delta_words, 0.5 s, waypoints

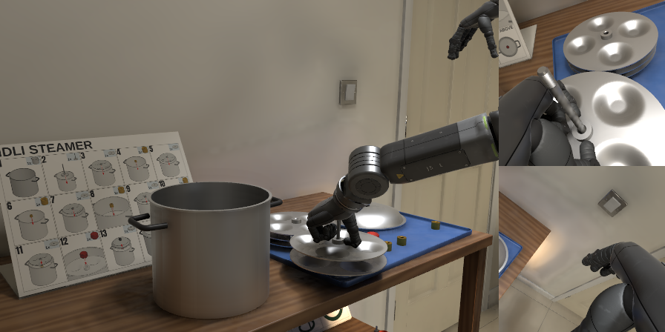R 600 -56 1363, 0 100 0, -64 0 77, 96, tips 15 -12 123, 21 106 124, 4 106 125, -13 107 122, -28 104 102. L 181 342 967, 23 94 26, 75 0 -66, 18, tips 18 -24 106, 18 -70 108, 7 -44 68, -10 -42 60, -21 -40 54. Base. Camera 403, 0 18 98, 100 0 0

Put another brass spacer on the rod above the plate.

R right 0 tipaway 0 L left 13 up 24 near 16 tipaway 0 open 2t499502500i499498500m499500505r500501506l501500504 B500500500
